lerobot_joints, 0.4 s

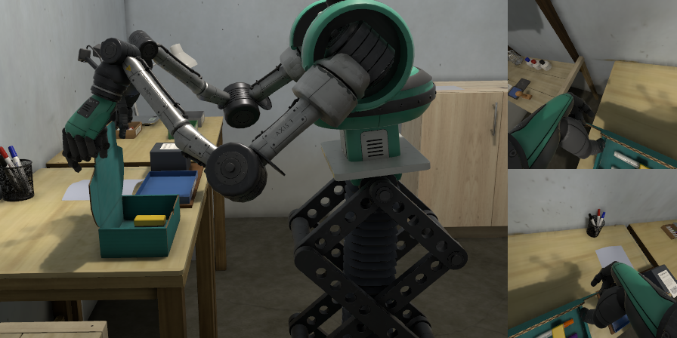R joints 54 20 -34 100 24 -112 85, 559 -118 215, -2 36 -93, 68 -68 -27, 29, tips 15 16 124, 15 77 125, 7 44 74, -10 40 66, -22 39 60. L joints 49 12 -26 100 14 -115 77, 557 117 216, -1 -36 -93, -67 -69 27, 29, tips 15 -16 125, 16 -77 125, 6 -44 74, -10 -40 66, -22 -39 59. Torso joints 252. Base. Camera 223 1298 520, 1 -96 -27, -100 0 -2
{"right_j1.pos": 54.0, "right_j2.pos": 20.1, "right_j3.pos": -33.9, "right_j4.pos": 99.6, "right_j5.pos": 24.4, "right_j6.pos": -111.6, "right_j7.pos": 84.6, "right_grip.pos": 30, "right_thumb_x.pos": 14.9, "right_thumb_y.pos": 16.0, "right_thumb_z.pos": 124.4, "right_index_x.pos": 14.7, "right_index_y.pos": 76.9, "right_index_z.pos": 125.4, "right_middle_x.pos": 6.5, "right_middle_y.pos": 43.6, "right_middle_z.pos": 74.3, "right_ring_x.pos": -10.1, "right_ring_y.pos": 39.7, "right_ring_z.pos": 66.4, "right_little_x.pos": -21.6, "right_little_y.pos": 38.6, "right_little_z.pos": 59.7, "left_j1.pos": 49.4, "left_j2.pos": 12.4, "left_j3.pos": -26.1, "left_j4.pos": 99.9, "left_j5.pos": 13.6, "left_j6.pos": -114.7, "left_j7.pos": 77.2, "left_grip.pos": 31, "left_thumb_x.pos": 15.2, "left_thumb_y.pos": -16.0, "left_thumb_z.pos": 124.6, "left_index_x.pos": 15.6, "left_index_y.pos": -77.0, "left_index_z.pos": 125.5, "left_middle_x.pos": 6.1, "left_middle_y.pos": -43.6, "left_middle_z.pos": 73.9, "left_ring_x.pos": -10.0, "left_ring_y.pos": -40.1, "left_ring_z.pos": 65.6, "left_little_x.pos": -21.5, "left_little_y.pos": -39.2, "left_little_z.pos": 59.2, "t1.pos": 251.7, "forward.pos": 0.0, "left.pos": 0.0, "turn_left.pos": 0.0}

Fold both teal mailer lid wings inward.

{"right_j1.pos": 50.1, "right_j2.pos": 18.7, "right_j3.pos": -32.2, "right_j4.pos": 96.7, "right_j5.pos": 23.9, "right_j6.pos": -111.8, "right_j7.pos": 94.4, "right_grip.pos": 31, "right_thumb_x.pos": 14.9, "right_thumb_y.pos": 16.1, "right_thumb_z.pos": 124.4, "right_index_x.pos": 14.7, "right_index_y.pos": 76.7, "right_index_z.pos": 125.4, "right_middle_x.pos": 6.7, "right_middle_y.pos": 43.7, "right_middle_z.pos": 73.8, "right_ring_x.pos": -10.2, "right_ring_y.pos": 39.8, "right_ring_z.pos": 66.5, "right_little_x.pos": -21.3, "right_little_y.pos": 38.6, "right_little_z.pos": 59.7, "left_j1.pos": 46.6, "left_j2.pos": 13.0, "left_j3.pos": -26.1, "left_j4.pos": 97.1, "left_j5.pos": 16.0, "left_j6.pos": -113.9, "left_j7.pos": 89.3, "left_grip.pos": 30, "left_thumb_x.pos": 15.1, "left_thumb_y.pos": -16.3, "left_thumb_z.pos": 124.6, "left_index_x.pos": 15.5, "left_index_y.pos": -76.9, "left_index_z.pos": 125.5, "left_middle_x.pos": 6.1, "left_middle_y.pos": -43.6, "left_middle_z.pos": 73.8, "left_ring_x.pos": -10.1, "left_ring_y.pos": -40.2, "left_ring_z.pos": 65.5, "left_little_x.pos": -21.3, "left_little_y.pos": -39.2, "left_little_z.pos": 59.1, "t1.pos": 252.4, "forward.pos": 0.0, "left.pos": -0.1, "turn_left.pos": 0.0}
